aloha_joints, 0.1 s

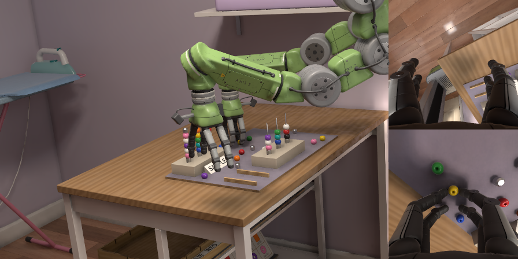R joints -11 38 12 37 146 106 22, 632 -88 27, 0 0 -100, -71 70 0, 19, tips 19 -17 147, 18 19 146, -18 18 146, -18 -18 146. L joints 36 -16 71 60 114 155 -135, 409 435 157, 0 0 -100, 84 -54 0, 126, tips 18 74 147, 18 -74 147, -18 -74 147, -18 74 147. Torso joints 694. Base. Camera -432 1773 676, 53 -80 -27, -85 -52 -11
[0.629, -0.279, 1.247, 1.041, 1.995, 2.700, -2.348, 1.00, 0.018, 0.074, 0.147, 0.018, -0.074, 0.147, -0.018, -0.074, 0.147, -0.018, 0.074, 0.147, -0.195, 0.670, 0.212, 0.645, 2.556, 1.850, 0.385, 0.15, 0.019, -0.017, 0.147, 0.018, 0.019, 0.146, -0.018, 0.018, 0.146, -0.018, -0.018, 0.146, 0.694, 0.000, 0.000, 0.000]

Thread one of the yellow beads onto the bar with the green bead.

[0.629, -0.278, 1.247, 1.041, 1.995, 2.700, -2.348, 1.00, 0.018, 0.074, 0.147, 0.018, -0.074, 0.147, -0.018, -0.074, 0.147, -0.018, 0.074, 0.147, -0.194, 0.681, 0.192, 0.635, 2.570, 1.821, 0.397, 0.12, 0.019, -0.015, 0.147, 0.018, 0.017, 0.146, -0.018, 0.016, 0.146, -0.018, -0.016, 0.146, 0.694, 0.000, 0.000, 0.000]
